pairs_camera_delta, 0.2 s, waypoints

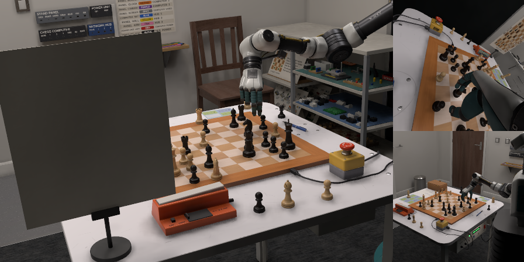R 207 -74 1664, 7 94 33, -15 34 -93, 44, tips 15 17 124, 24 76 126, 6 76 125, -10 40 66, -22 39 59. Base. Camera 591, -7 -94 -33

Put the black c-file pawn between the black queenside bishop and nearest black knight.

position x=+18 y=-5 z=+19 rotation rx=-0.3 ry=+0.1 rz=-0.4 grip=+1 thumb thumb_x=+0 thumb_y=+0 thumb_z=+0 index index_x=+0 index_y=+0 index_z=+0 middle middle_x=+0 middle_y=+0 middle_z=+0 ring ring_x=+0 ring_y=+0 ring_z=+0 little little_x=+0 little_y=+0 little_z=+0 | base forward=+0 left=+0 turn_left=+0.0
